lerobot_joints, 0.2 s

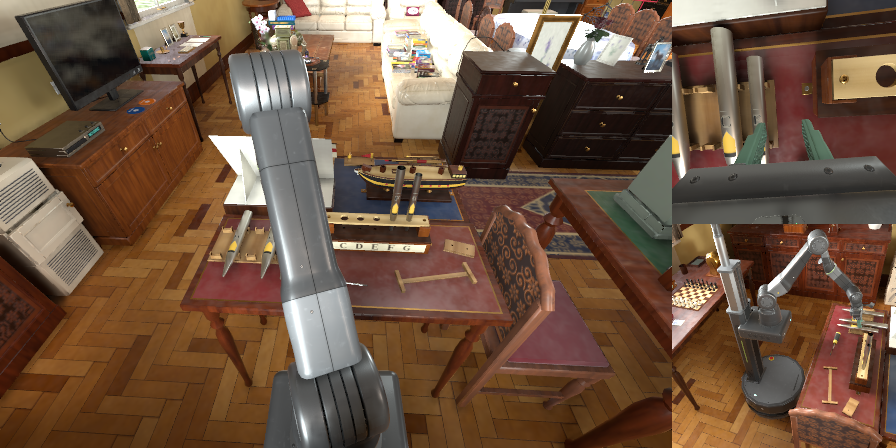R joints -18 51 87 -4 26 23, 628 105 128, 27 5 -96, -3 -100 -7, 45. Torso joints 509. Base. Head 0 43. Camera -85 1 796, 73 0 -68, 0 -100 0
{"j1.pos": -17.6, "j2.pos": 50.7, "j3.pos": 86.9, "j4.pos": -3.9, "j5.pos": 26.2, "j6.pos": 23.1, "grip.pos": 41, "t1.pos": 509.2, "forward.pos": 0.0, "left.pos": 0.0, "turn_left.pos": 0.0, "pan.pos": 0.0, "tilt.pos": 43.0}

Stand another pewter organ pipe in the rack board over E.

{"j1.pos": -21.1, "j2.pos": 56.0, "j3.pos": 75.8, "j4.pos": -0.8, "j5.pos": 43.6, "j6.pos": 24.4, "grip.pos": 41, "t1.pos": 509.2, "forward.pos": 0.0, "left.pos": 0.0, "turn_left.pos": 0.0, "pan.pos": 0.0, "tilt.pos": 43.0}
